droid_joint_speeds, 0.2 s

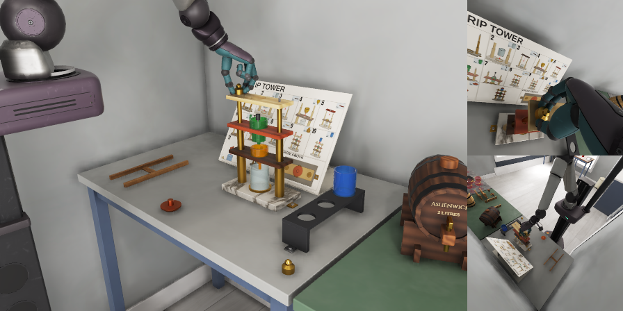R joints 20 35 23 115 79 -24 -67, 548 -28 298, 0 1 -100, 92 -38 0, 18, tips 14 28 124, 23 61 125, 5 62 125, -10 43 56, -22 42 51. Torso joints 859. Base. Camera -166 -886 526, 58 73 -36, 77 -64 -4

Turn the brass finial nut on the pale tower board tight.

[-0.46, 0.28, 0.01, -0.54, 1.35, -1.36, 0.68, 0.97, 0.000, 0.007, -0.003, 0.003, -0.001, -0.005, -0.001, -0.006, -0.003, 0.000, 0.000, 0.000, 0.000, 0.000, 0.000, 0.001, 0.000, 0.000, 0.00]
